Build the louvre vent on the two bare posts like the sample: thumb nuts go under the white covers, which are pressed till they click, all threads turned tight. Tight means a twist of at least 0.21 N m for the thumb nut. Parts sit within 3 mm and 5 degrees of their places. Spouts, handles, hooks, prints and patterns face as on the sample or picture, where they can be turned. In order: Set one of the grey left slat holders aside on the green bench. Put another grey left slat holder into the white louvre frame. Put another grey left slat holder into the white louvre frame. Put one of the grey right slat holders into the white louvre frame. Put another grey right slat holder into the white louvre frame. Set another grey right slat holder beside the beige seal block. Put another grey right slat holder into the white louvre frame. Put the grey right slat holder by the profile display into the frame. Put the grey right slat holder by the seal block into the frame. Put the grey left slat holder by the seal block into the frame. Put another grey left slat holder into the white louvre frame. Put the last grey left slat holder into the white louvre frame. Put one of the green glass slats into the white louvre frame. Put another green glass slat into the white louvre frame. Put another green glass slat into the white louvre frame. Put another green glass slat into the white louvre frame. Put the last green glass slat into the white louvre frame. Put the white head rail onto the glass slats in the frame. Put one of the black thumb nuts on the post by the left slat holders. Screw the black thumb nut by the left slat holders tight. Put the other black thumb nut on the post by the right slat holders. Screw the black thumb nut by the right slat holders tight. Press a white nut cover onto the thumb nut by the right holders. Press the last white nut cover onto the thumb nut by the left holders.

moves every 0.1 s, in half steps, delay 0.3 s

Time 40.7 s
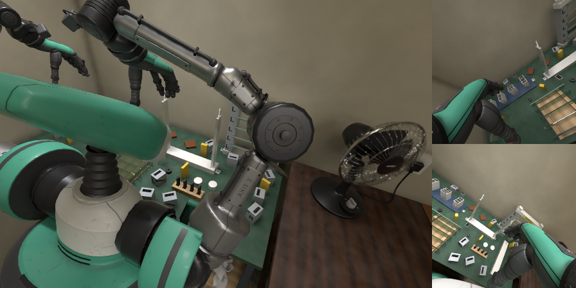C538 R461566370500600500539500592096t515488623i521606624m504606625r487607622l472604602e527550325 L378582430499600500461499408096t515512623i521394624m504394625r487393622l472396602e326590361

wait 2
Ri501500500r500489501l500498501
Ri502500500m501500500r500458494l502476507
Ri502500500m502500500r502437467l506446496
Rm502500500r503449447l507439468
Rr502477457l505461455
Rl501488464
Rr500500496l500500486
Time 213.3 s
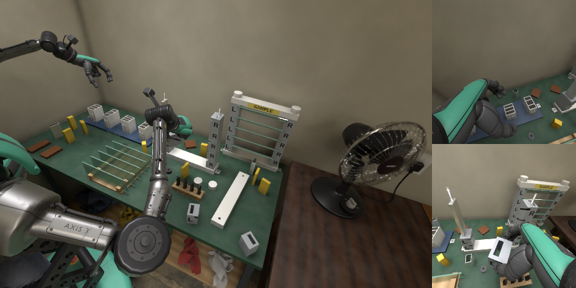C538 R469618415469589534575500566046t515516624i523577625m506577625r490542556l478542551e472603301 L378605480541590485466500406065t515494624i524414625m506413625r490459566l478461559e273588433

R503424586501472498500
R503426586503472499500
R503432576503476499500
R503442564501480498500
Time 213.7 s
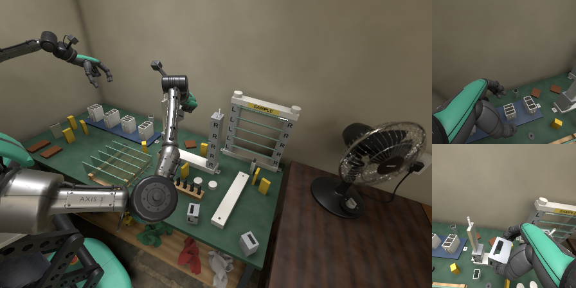C538 R469602433462589526558501581046t515516624i523577625m506577625r490542556l478542551e471598324 L378605480541590485466500406065t515494624i524414625m506413625r490459566l478461559e273588433

R503462543501488498500
R502484518
hold
hold
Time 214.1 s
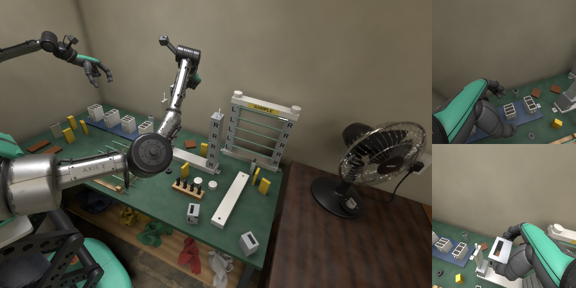C538 R469588449458589519541501591046t515516624i523577625m506577625r490542556l478542551e464586344 L378605480541590485466500406065t515494624i524414625m506413625r490459566l478461559e273588433

hold
R500500500500500500500
R494498501
R471496512
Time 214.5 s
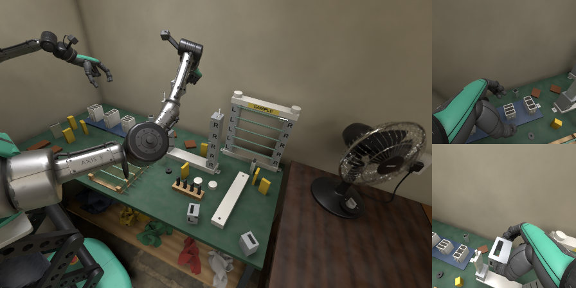C538 R469586452457589519540500592046t515516624i523577625m506577625r490542556l478542551e463583347 L378605480541590485466500406065t515494624i524414625m506413625r490459566l478461559e273588433

R445494521e491496513
R432494527e489494517
R433498525501498498500
R456516516
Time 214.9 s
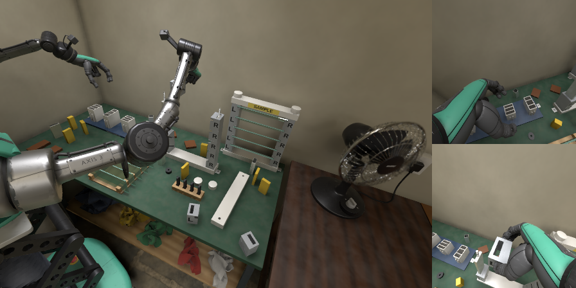C538 R467586453457589519540500592046t515516624i523577625m506577625r490542556l478542551e462583348 L378605480541590485466500406065t515494624i524414625m506413625r490459566l478461559e273588433

R482532505t502540486i499479495r500501500
R498544499
R501548498
R500542500
